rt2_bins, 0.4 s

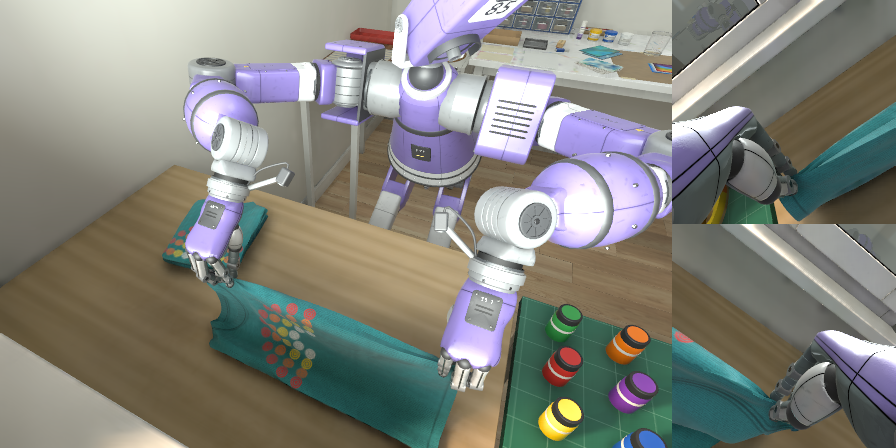R 629 -167 915, 4 0 -100, 100 1 4, 1, tips 15 35 125, 22 51 126, 2 50 126, -12 47 122. L 626 205 915, 3 1 -100, -100 0 -3, 0, tips 15 -37 125, 21 -51 126, 3 -51 125, -13 -47 122. Base. Camera 913 176 1404, -66 -33 -67, -44 90 -1

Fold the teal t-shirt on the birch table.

0 115 128 110 129 119 128 255 128 128 128 128 128 128 128 128 128 128 128 128 115 127 111 127 119 128 255 128 128 128 128 128 128 128 128 128 128 128 128 128 128 128
